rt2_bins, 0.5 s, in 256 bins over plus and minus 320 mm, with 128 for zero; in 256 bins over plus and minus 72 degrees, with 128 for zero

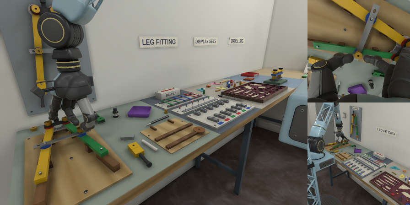R 642 406 69, 4 1 -100, 98 20 4, 26, tips 0 -26 158, 30 122 159, 0 23 160, -30 124 157. Camera 140 532 297, 71 -63 -33, -67 -74 -4

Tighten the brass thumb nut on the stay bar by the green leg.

0 128 128 125 127 128 198 212 128 128 128 128 128 128 128 128 128 128 128 128
